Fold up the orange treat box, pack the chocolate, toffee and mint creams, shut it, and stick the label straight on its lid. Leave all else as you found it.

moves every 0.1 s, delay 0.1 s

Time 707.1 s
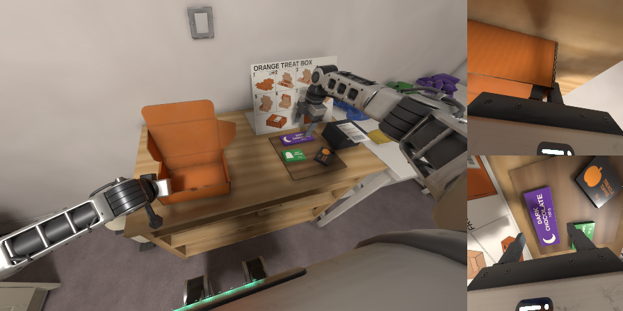C550 R574610382500600500525500403082e588546312 L439620317488582556402500479009e389570242 E485550

R499533501
R499528500
R499518500
R500511501
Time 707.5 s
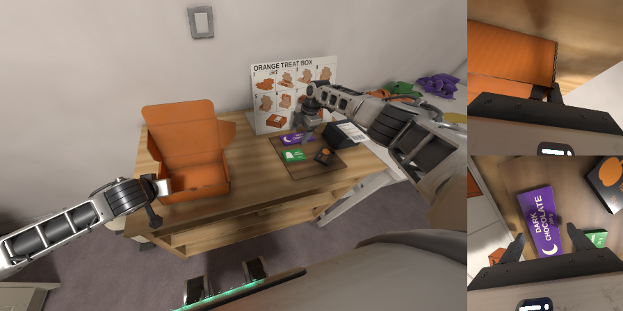C550 R574622382500600500526500403082e584550313 L439620317488582556402500479009e389570241 E485550

hold
hold
hold
R500501500500500500497
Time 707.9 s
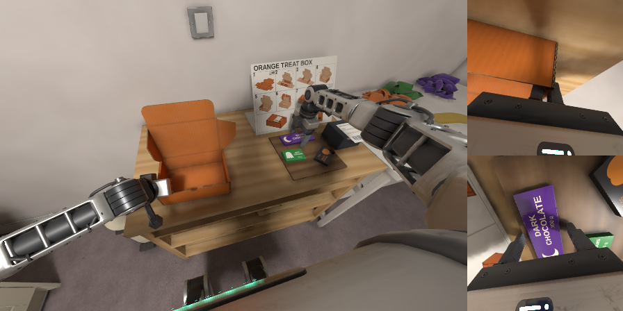C550 R574625382500600500526500403082e583551313 L439620317488582556402500479009e389570241 E485550

hold
R500500501500500500497
R500500501
R499500501500500499497
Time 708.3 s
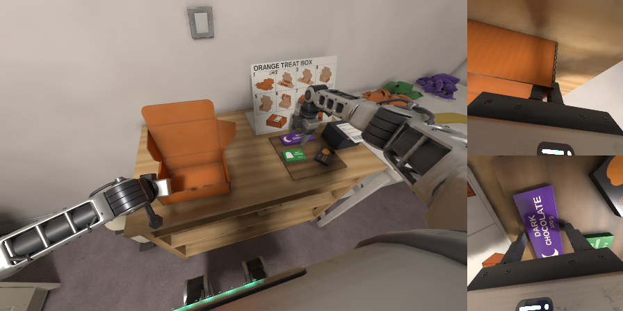C550 R574625382500600500526500403076e583551313 L439620317488582556402500479009e389570241 E485550

R499501500
R499501500500500500497
hold
R500500501500500500497
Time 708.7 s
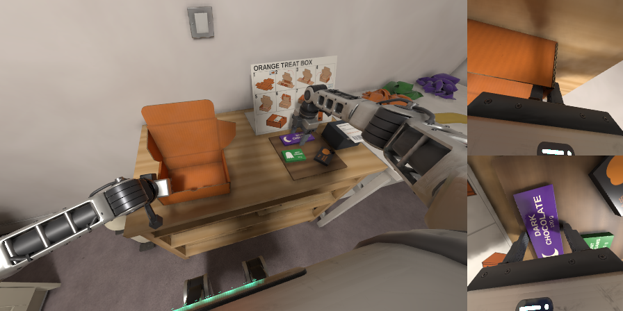C550 R574625382500600500526500403070e583551313 L439620317488582556402500479009e389570241 E485550

hold
R500501501499500500497
hold
R499500500500500500497
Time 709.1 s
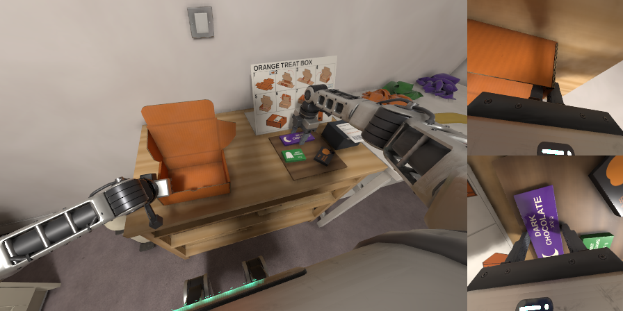C550 R574625382500600500525500403064e583551313 L439620317488582556402500479009e389570241 E485550

R500500500
R500501500500500500497
R500501501
R500501501500499500497
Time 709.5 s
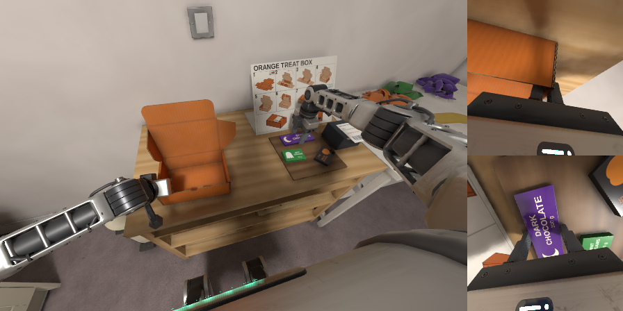C550 R574625382500600500525500403058e583551313 L439620317488582556402500479009e389570241 E485550

hold
R500500500500500500497
hold
R499493501
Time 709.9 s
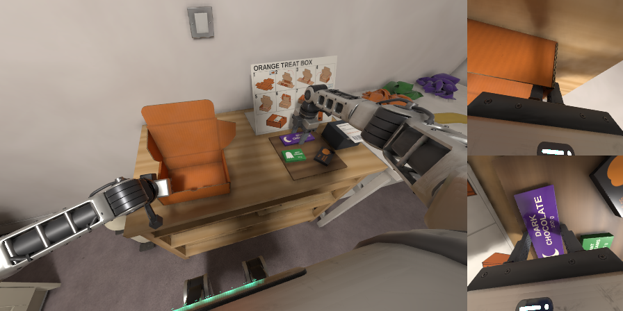C550 R574625382500600500526500403058e583551313 L439620317488582556402500479009e389570241 E485550

R499479501
R495471494
R486473481500501500500
R478478469
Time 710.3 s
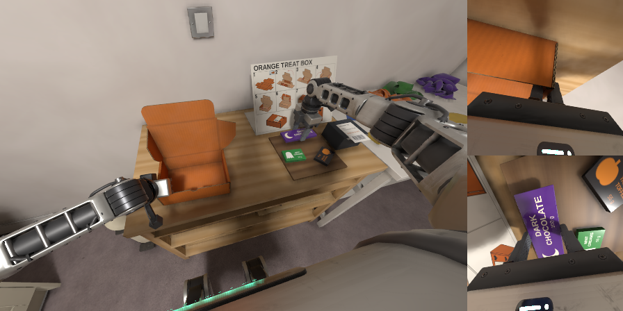C550 R573616380500600501526501403058e591548310 L439620317488582556402500479009e389570241 E485550

R473480460499501500500
R469480455e525489484
R468480453499501500500
R466482455
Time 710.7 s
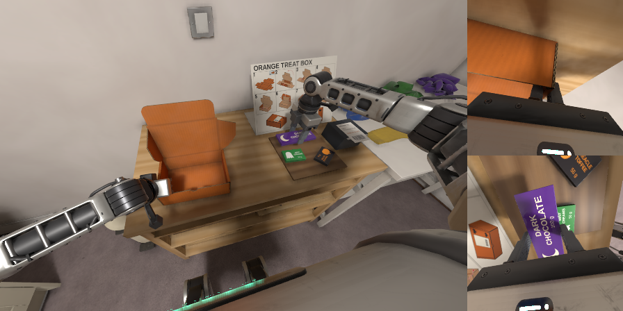C550 R562608364500600501525501403058e601545304 L439620317488582556402500479009e389570241 E485550

R461485460499501501500
R455490468499501501500
R448496478
R442500485
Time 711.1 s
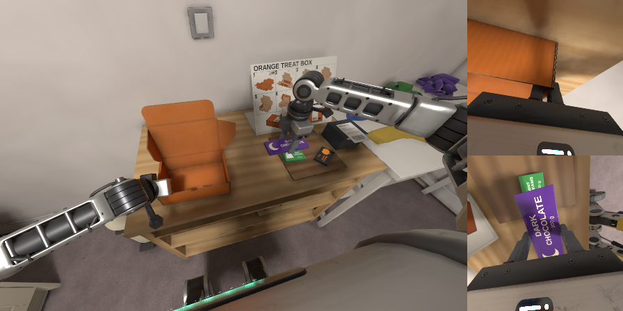C550 R546601347500600501523501403058e603544303 L439620317488582556402500479009e389570242 E485550

R440501486499501500500
R440501486
R441501487e456506520
R441501487
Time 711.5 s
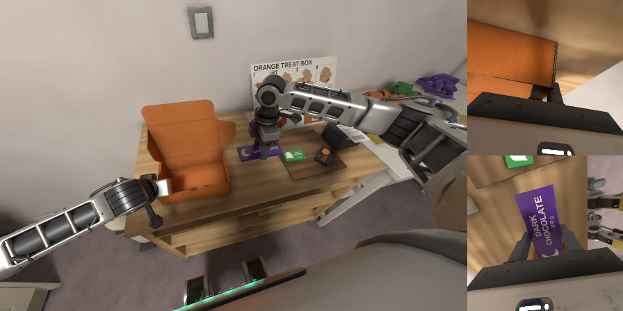C550 R518601339500600500522500403058e582550314 L439620317488582556402500479009e390570241 E485550

R441501486
R442501486
R442501487
R443502487
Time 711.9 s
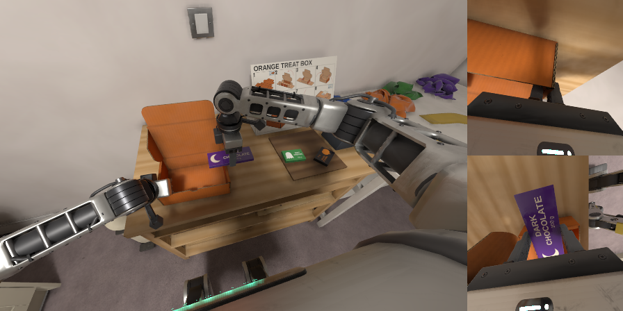C550 R492602333500600500522500402058e559552319 L439620317488582556402500479009e390570241 E485550

R445505488500501501500
R453511489
R465523492
R478532496
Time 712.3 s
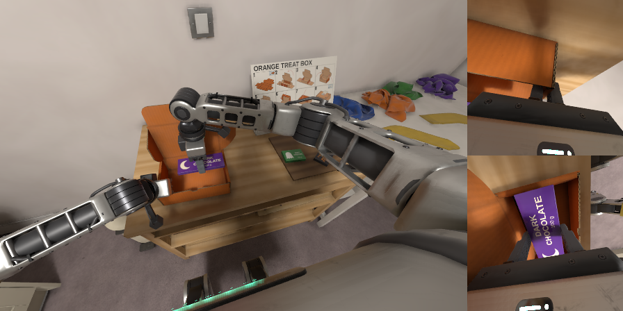C550 R472604328500600499521499402058e543553317 L439620317488582556402500479009e390570241 E485550

R490535499e491512493
R498534500e497511495
R501532501
R501526501
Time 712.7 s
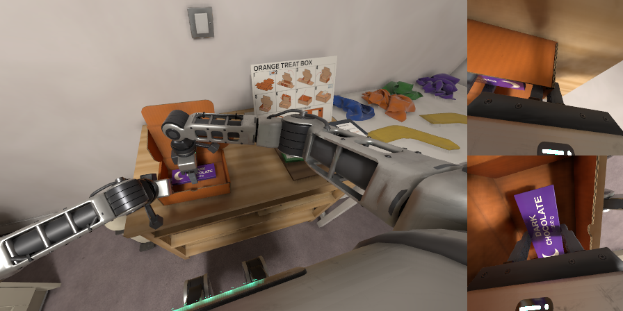C550 R466620327500600500521500402058e536560313 L439620317488582556402500479009e389570241 E485550

R500517501
R499508501
R500503500
hold
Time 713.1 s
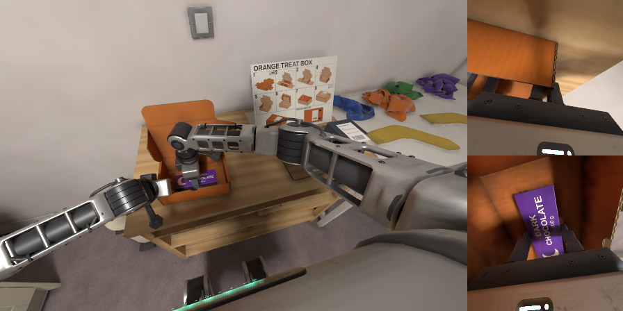C550 R466626327500600500521500402058e536562312 L439620317488582556402500479009e390570241 E485550

hold
hold
R499501501500500499522
hold
R500500500
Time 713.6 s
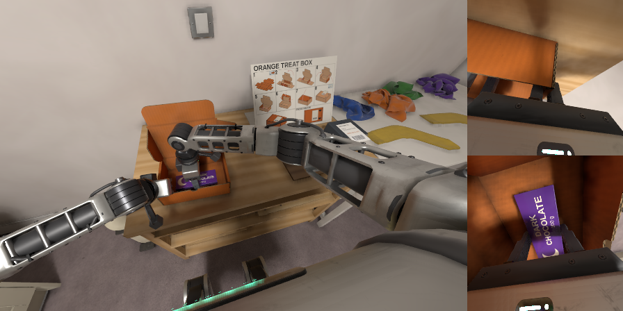C550 R466626327500600500521500402060e536562312 L439620317488582556402500479009e389570241 E485550

hold
R500493501
R499474501
R501458501
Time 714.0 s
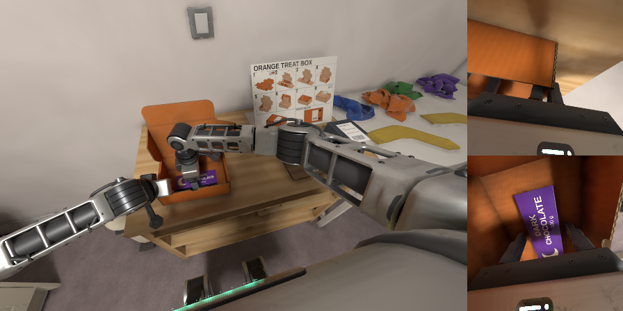C550 R466624327500600500521500402080e536560313 L439620317488582556402500479009e390570241 E485550

R507454501
R517459503500501500500
R533467505500505500500
R548477508500511500500e547491508
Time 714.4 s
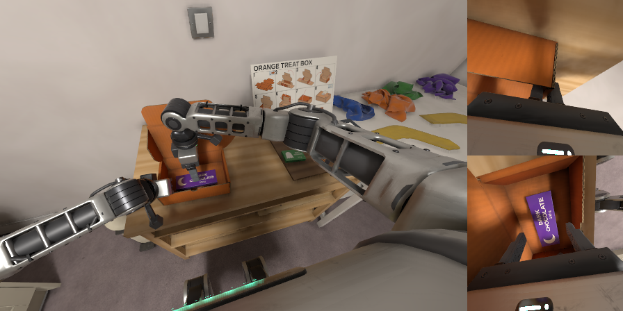C550 R470606328500600500521500402080e541554317 L439620317488582556402500479009e390570242 E485550

R559489512499521500500e556495503
R563497514499529500500
R565501515499533500500
R565501515499533499500
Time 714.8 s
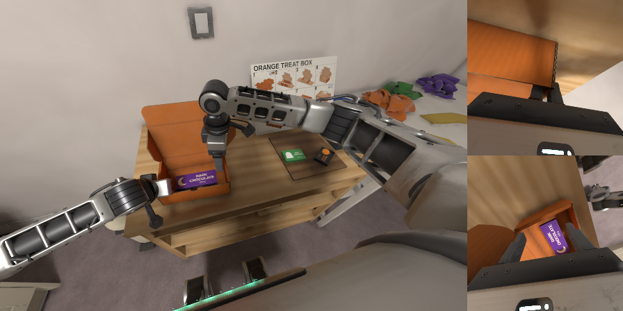C550 R497600333499600501486500401080e571553317 L439620317488582556402500479009e389570241 E485550

R565500515499532499500
R565500515499532499500
R565501515499532500500
R564500515500532500500
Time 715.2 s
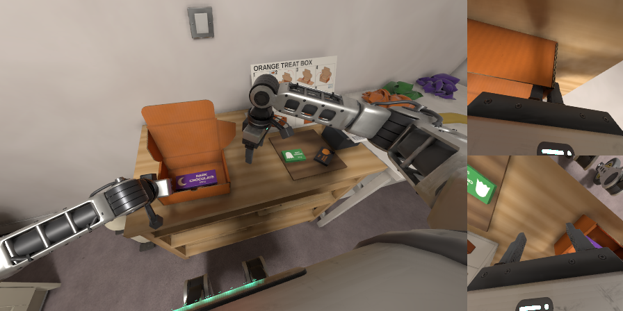C550 R526599339500600500440500420080e593551307 L439620317488582556402500479009e389570241 E485550

R564500515500532499500e540484474
R564500515500532499500
R562501515500533500500
R559505514500535500500
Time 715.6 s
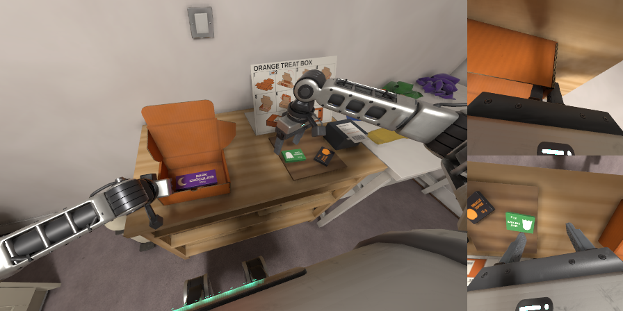C550 R551599345500600500412500452080e606546299 L439620317488582556402500479009e390570241 E485550

R554511513500537499500
R549516511499538499500
R548517511500539500500
R548517511500540500500
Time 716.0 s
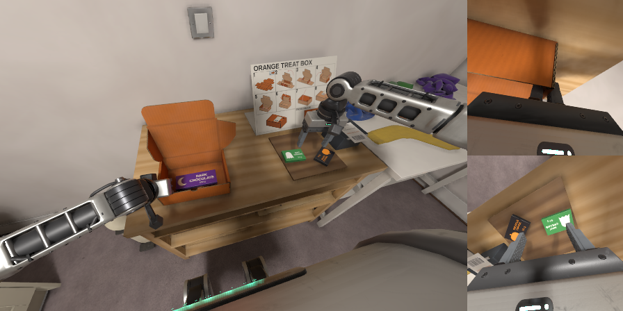C550 R577604351500600500401500513080e615542289 L439620317488582556402500479009e390570241 E485550

R548516511500540500500
R540514509500533499500
R522507505500518499500
hold
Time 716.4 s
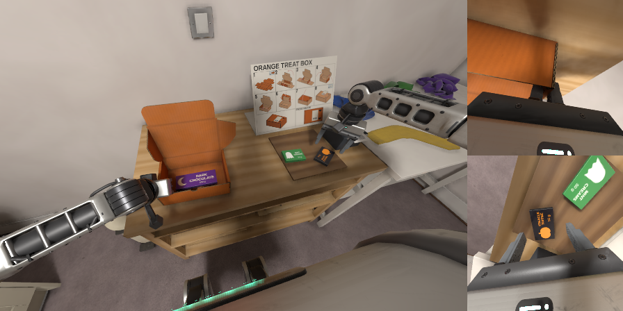C550 R595610354500600500419500559080e616542287 L439620317488582556402500479009e389570241 E485550

hold
hold
hold
hold
R499501501
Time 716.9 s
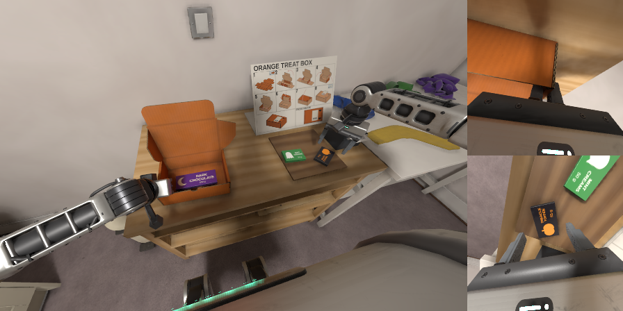C550 R596611355500600500422500562080e616542287 L439620317488582556402500479009e390570241 E485550

hold
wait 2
R499515501500502500500
R498529500500503500500
R498531500
